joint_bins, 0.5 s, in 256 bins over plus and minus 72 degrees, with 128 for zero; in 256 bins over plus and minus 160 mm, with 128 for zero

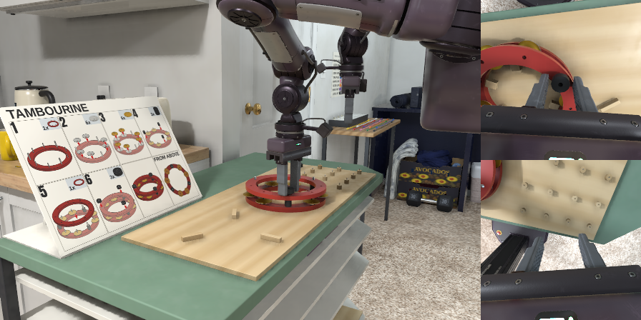R joints 140 65 -132 127 -82 18 127, 379 -289 195, 0 0 -100, 32 -95 0, 51. L joints 101 22 -114 109 -68 3 -15, 406 55 65, 0 0 -100, 19 98 0, 35. Torso joints 768. Base. Camera 24 887 334, 51 -83 -22, -85 -52 0

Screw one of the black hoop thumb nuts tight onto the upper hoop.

128 128 128 128 128 128 128 118 124 129 132 127 124 126 233 82 129 128 128 128
